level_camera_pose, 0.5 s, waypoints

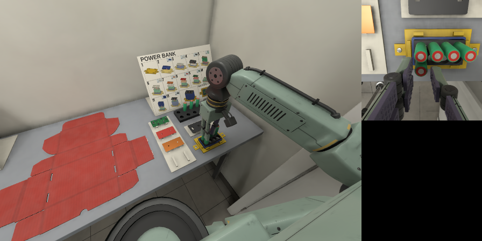R 111 394 319, 0 100 1, 89 -1 45, 23. Base. Head -22 46. Camera 490, 0 72 70, 100 0 0
R528598330500600501589499545023 B500500500 E500500

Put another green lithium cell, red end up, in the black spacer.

R526594333 E501500
